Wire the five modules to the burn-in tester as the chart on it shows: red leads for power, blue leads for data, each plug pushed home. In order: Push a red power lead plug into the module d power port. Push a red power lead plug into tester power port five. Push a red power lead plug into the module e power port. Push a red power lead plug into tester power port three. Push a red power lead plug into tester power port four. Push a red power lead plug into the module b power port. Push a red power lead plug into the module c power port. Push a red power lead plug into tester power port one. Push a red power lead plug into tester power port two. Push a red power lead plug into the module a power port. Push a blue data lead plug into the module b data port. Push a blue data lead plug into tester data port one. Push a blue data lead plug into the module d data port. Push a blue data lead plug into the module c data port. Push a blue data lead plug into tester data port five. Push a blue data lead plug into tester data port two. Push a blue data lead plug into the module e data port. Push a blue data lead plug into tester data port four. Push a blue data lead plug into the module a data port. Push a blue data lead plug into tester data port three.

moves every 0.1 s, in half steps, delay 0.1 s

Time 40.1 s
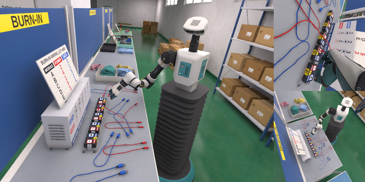C526 R459666548448574543459522412010t517529607i518565608m507543574r490540566l479539560e534655607

R509516500500484475500
R519524506499478465500
R534532512499472456500
R548536517500468450500
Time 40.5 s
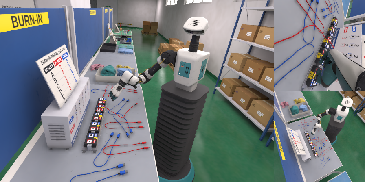C526 R463672549459584536478530407010t517529607i518565608m507543574r490540566l479539560e524641620

R557534520501466448500
R559530521499466447500
R564528521500468445500
R564524521499470447500
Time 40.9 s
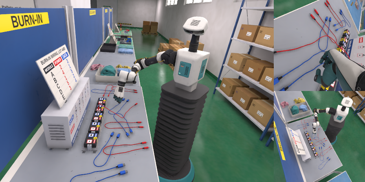C526 R473678553480593531507533406010t517529607i518565608m507543574r490540566l479539560e513620632

R565520522499468447500
R566516525499468447500
R569512524499466447500
R569508524499466447500
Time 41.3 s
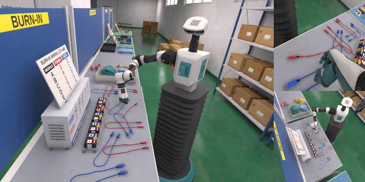C526 R487683558506595530537526411010t517529607i518565608m507543574r490540566l479539560e509611632

R565506522500466450500
R561504517500468450500
R551504514501472457500
R540504510500476463500
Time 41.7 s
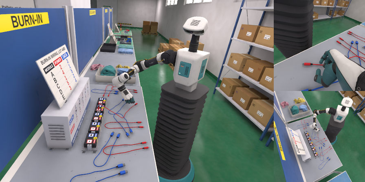C526 R501684563532588535563507423010t517529607i518565608m507543574r490540566l479539560e514627626

R526508507502484476500
R517512502500492487500
R509510500
R504504500
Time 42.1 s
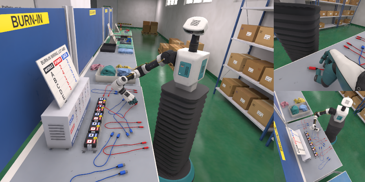C526 R505686564539584537569500428010t517529607i518565608m507543574r490540566l479539560e517634622

hold
hold
hold
R504488497
R507478495
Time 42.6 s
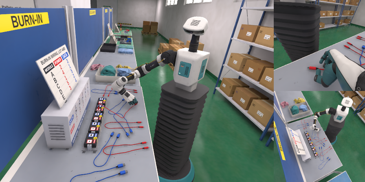C526 R505686564539584537569500428010t517529607i518565608m507543574r490540566l479539560e517634622

R514464492499500502500
R517452489
R523438487499500502500
R524432486
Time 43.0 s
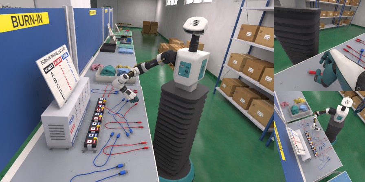C526 R508679563539585537569500428010t517529607i518565608m507543574r490540566l479539560e514629624

R524438486499500502500
R518450487
R514464492
R508476493500500500500
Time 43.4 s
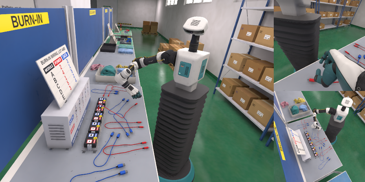C526 R511668560537585537569501428010t517529607i518565608m507543574r490540566l479539560e509617628

R505486496
hold
hold
hold
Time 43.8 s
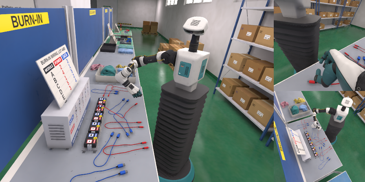C526 R512666560537585537569501428010t517529607i518565608m507543574r490540566l479539560e507613629

hold
B498496506
B494489516
B490481527
B487474535
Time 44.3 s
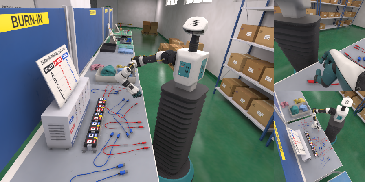C526 R510666560536585538572501431010t517529607i518565608m507543574r490540566l479539560e502613629

B484469542
B483468544
B484468544
B486472539
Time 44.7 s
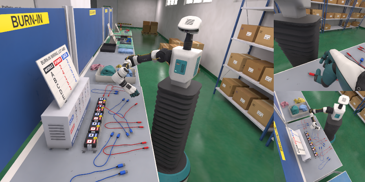C526 R504666563532585542579500439010t517529607i518565608m507543574r490540566l479539560e491613629

B489477532
B492485522
B496492511
hold
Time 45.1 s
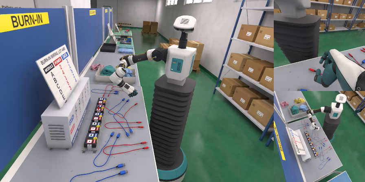C526 R500666563528585544584500446010t517529607i518565608m507543574r490540566l479539560e480614628

hold
hold
hold
hold
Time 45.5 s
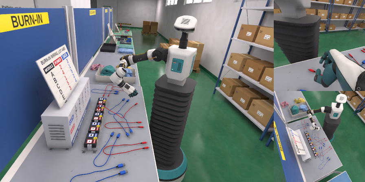C526 R501666562528585544584501446010t517529607i518565608m507543574r490540566l479539560e480613628

hold
hold
hold
R506508497
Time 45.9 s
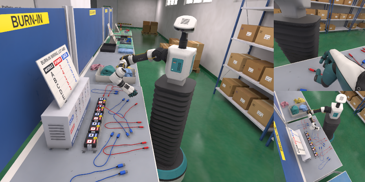C526 R500666563528585544584501446010t517529607i518565608m507543574r490540566l479539560e479613628

R512524495501500498500
R517548493
R522564494504500497500
R522570494
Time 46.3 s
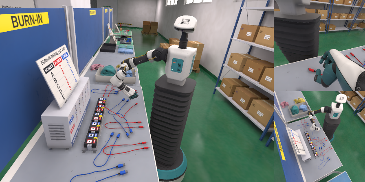C526 R502673562529585545584500446010t517529607i518565608m507543574r490540566l479539560e483622627

R517566493
R512550495
R506532497
R503514499
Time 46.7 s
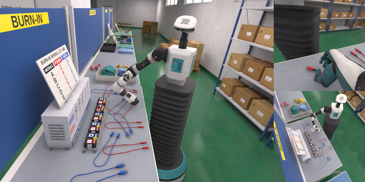C526 R505685561529584546584500446010t517529607i518565608m507543574r490540566l479539560e496640624

hold
R503498499500500500500
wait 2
R506500506
R512506516
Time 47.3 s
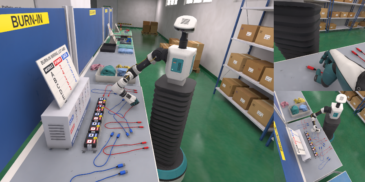C526 R505686561529584546584500446010t517529607i518565608m507543574r490540566l479539560e496640623

R519514528
R522520535
R520522529
R515524519
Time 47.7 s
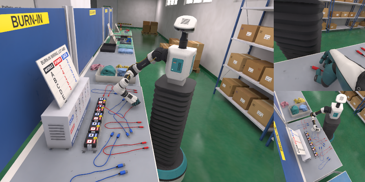C526 R509690568529584546584500446010t517529607i518565608m507543574r490540566l479539560e497637630

R507520508
R504514502
R503506499
hold
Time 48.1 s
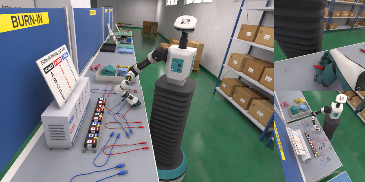C526 R510694569529584546584500446010t517529607i518565608m507543574r490540566l479539560e499639630

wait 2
R501500498
R501502498
R501504498
R501504498
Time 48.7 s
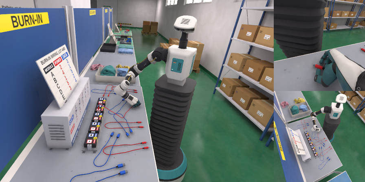C526 R510694569529584546584500446010t517529607i518565608m507543574r490540566l479539560e500640630

R503504499
R503504499
R501504498
R501498498
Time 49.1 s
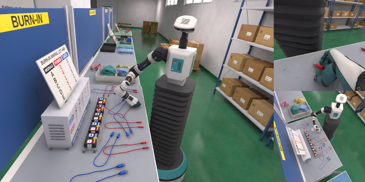C526 R510695569529584546584500446010t518529606i518565608m507543574r490540566l479539560e501641630

hold
hold
hold
hold
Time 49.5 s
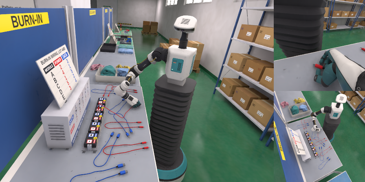C526 R510695569529584546584500446010t518529606i518565608m507543574r490540566l479539560e501641630

Rt500499500
hold
R501500498r500500499
R501504498t500505500i500495500
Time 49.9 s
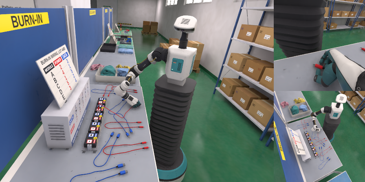C526 R510695569529584546584500446011t518529606i518565608m507543574r490540566l479539560e501641630

R500506500
R500508500i500495500
Ri500495500r500500501
R500506500503502499500
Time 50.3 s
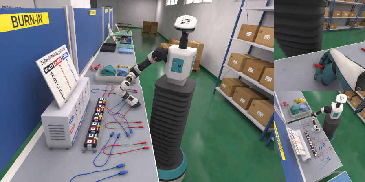C526 R510695569529584545584500446003t519533606i518560607m507543574r490540565l479539560e501641630

Rt499502501i501496501
Rt499499500i500500501
Rt499506497i501493497m500500499r500501498l500500498
Rt500513493i502487493m500500497r500500497
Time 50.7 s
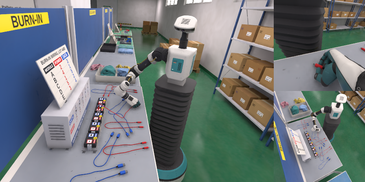C526 R510695569530584545584499446002t519533606i519558608m507543574r490540566l479539560e501641630

Rt501517491i503484490m500500497r500500497l501500497
Rt501517491m500500497r500500497
Ri501484490m500500497r500500497l501501497
Rm500500497r500500497
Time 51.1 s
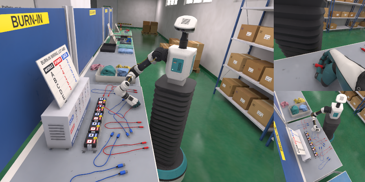C526 R510696569530584545584499446000t518536605i519556607m507543569r490540562l479539556e501641630

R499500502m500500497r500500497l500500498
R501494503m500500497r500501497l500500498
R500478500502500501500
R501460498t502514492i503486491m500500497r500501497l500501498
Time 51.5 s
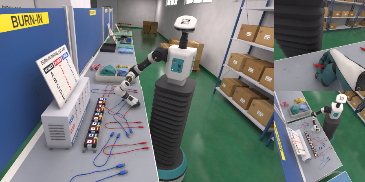C526 R510694569530584546584500446000t518536606i519556608m507543566r490541559l479540553e500640630

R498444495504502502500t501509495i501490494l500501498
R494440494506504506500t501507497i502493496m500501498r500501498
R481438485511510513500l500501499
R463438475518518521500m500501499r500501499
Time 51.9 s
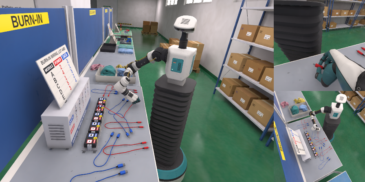C526 R508683568527583548582506444000t518535606i519556608m507544563r490542556l478541551e491629632

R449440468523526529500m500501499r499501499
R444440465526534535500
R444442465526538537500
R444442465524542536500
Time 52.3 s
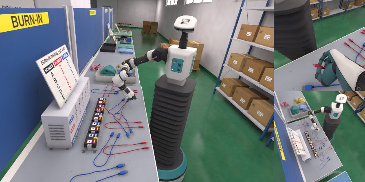C526 R498673563521580556568529433000t518535606i520556608m507545562r490543556l478542551e485623629

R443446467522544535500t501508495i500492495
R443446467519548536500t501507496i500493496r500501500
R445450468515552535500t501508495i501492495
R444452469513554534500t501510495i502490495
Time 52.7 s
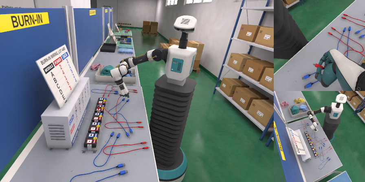C526 R485662556521577560530553421000t518535606i519556608m507545562r490543556l478542551e480618623

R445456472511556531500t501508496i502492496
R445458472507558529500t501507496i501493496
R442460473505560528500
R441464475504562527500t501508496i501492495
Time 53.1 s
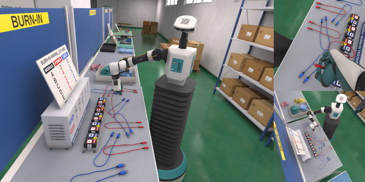C526 R474654550528579554486560421000t518535606i519556608m507545562r490543556l478542551e478617620

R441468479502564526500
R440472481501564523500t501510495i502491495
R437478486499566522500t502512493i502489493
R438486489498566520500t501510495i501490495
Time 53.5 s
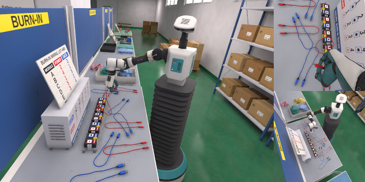C526 R464649546536583542450555434000t518535606i519556608m507545562r490543556l478542551e478618617

R437494495499566518500t501512494i501489493
R439502499499562515500t501510495i502491495
R446508503499556511500t501512494i501489493
R454512505500546509500t502511494i498490494
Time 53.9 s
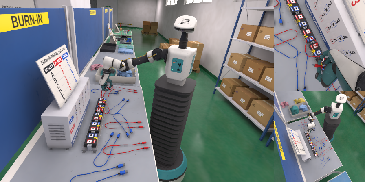C526 R450649545542588522419547466000t517535606i521556608m507545562r490543556l478542551e478621614

R468512505501534507500t502512493i500489493
R482508504502522505500t502510494i500490494
R492502502501512503500t501507496i501493496
hold
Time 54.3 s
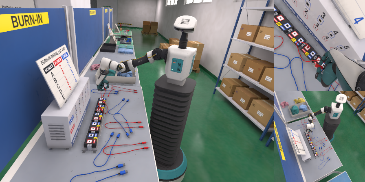C526 R445651545542589515413545480000t518535606i519556608m507545562r490543556l478542551e479623613

hold
hold
hold
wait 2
R504498500
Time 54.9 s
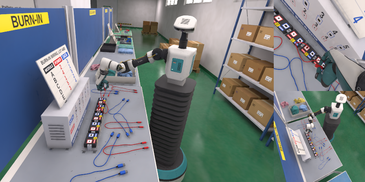C526 R445652545542589515412545481000t518535606i519556608m507545562r490543556l478542551e479623613

hold
hold
hold
B501501499
B504504495
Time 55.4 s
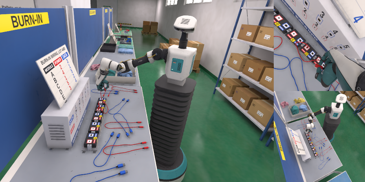C526 R445652545542589515412545481000t518535606i519556608m507545562r490543556l478542551e479623613

B511511487
B520518478
B527525470
B534532462
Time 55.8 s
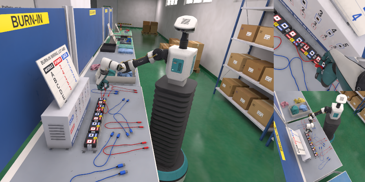C526 R445652546543589513412544484000t518535606i519556608m507545562r490543556l478542551e482623611

B540537455
B545540450
B549543446
B551545444
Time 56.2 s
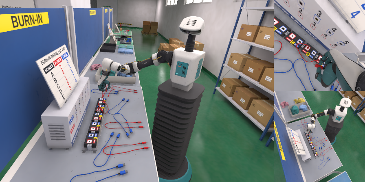C526 R449651542544589507410544497000t518535606i519556608m507545562r490543556l478542551e496623600

B552546443
B551545444
B549543446
B545541449
